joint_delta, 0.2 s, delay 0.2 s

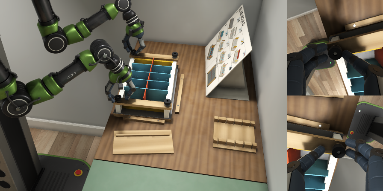R joints -37 5 108 -10 -79 -164, 456 38 958, -7 -2 -100, -94 -33 7, 40, tips 0 -29 146, 12 28 147, -12 28 147. L joints 32 0 115 27 -92 134, 440 394 961, -8 3 -100, 93 -36 -9, 27, tips 0 22 144, 12 -23 147, -12 -22 145. Torso joints 711. Base. Camera 737 -955 1833, -14 75 -64, 98 18 0

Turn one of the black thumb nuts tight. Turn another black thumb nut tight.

R500500499500500500501t500500500i500500500m500500500 L460473529321613813503t500501501i500499500m500498501 B500500500
